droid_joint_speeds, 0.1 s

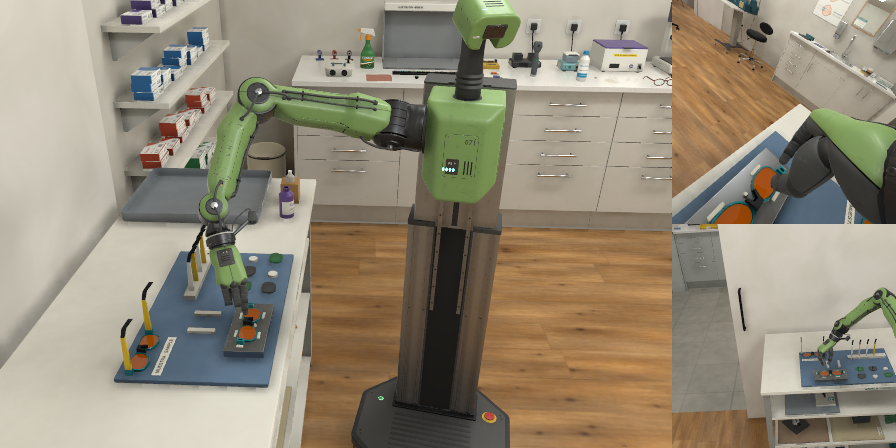R joints -46 113 88 27 96, 469 -429 112, -3 14 -99, 88 48 4, 8, tips 15 31 125, 15 63 126, 6 43 74, -10 41 66. Torso joints 742. Base. Camera 1526 35 915, -86 -21 -46, -24 97 1

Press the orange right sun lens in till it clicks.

[0.01, 0.09, 0.01, 0.01, -0.12, 0.93, 0.000, 0.000, 0.000, 0.000, 0.000, 0.000, 0.000, 0.000, 0.000, 0.000, 0.000, 0.000, 0.000, 0.000, 0.000, 0.00]
